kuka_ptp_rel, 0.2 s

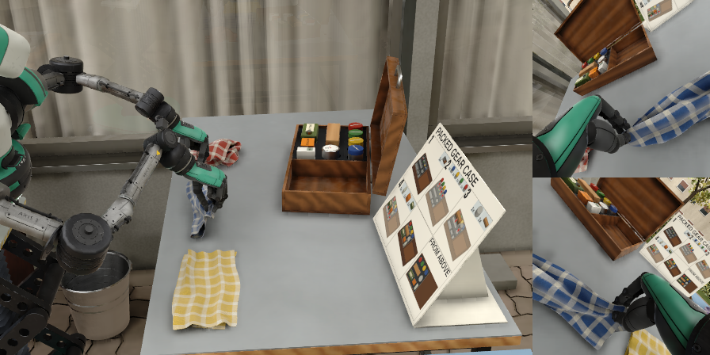R joints 68 12 -67 93 28 -84 58, 543 73 900, 3 2 -100, 98 18 4, 0, tips 15 33 125, 24 46 124, 6 47 126, -10 43 56, -22 42 51. L joints 63 78 -63 123 47 -67 62, 495 302 900, 2 0 -100, -98 -19 -2, 1, tips 15 -33 125, 23 -49 125, 6 -48 126, -10 -43 56, -22 -42 51. Torso joints 235. Base. Camera 621 -1340 1702, 4 89 -46, 100 -6 -3

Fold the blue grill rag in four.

R: PTP_REL {A1 2.32, A2 0.20, A3 0.90, A4 1.12, A5 1.15, A6 -2.47, A7 0.72}
L: PTP_REL {A1 2.34, A2 -0.62, A3 2.00, A4 -0.38, A5 2.92, A6 -1.77, A7 -3.42}
L: GRIP(0.0)
